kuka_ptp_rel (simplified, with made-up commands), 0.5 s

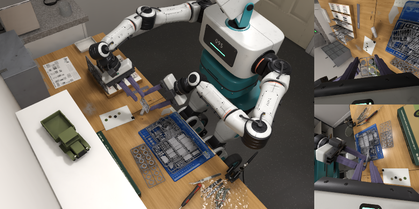R joints 99 8 -94 38 -48 102 -34, 524 -28 223, -39 41 -83, 83 -24 -51, 24. L joints 90 36 -93 126 -133 60 -52, 482 -16 173, 57 -47 -67, -21 71 -68, 62. Torso joints 287. Base. Camera 856 643 1127, -33 -52 -79, -86 51 2

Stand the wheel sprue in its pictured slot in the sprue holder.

R: PTP_REL {A1 -1.35, A2 -0.31, A3 -0.12, A4 2.46, A5 -0.35, A6 -2.92, A7 1.62}
R: GRIP(0.1)
L: GRIP(56.0)
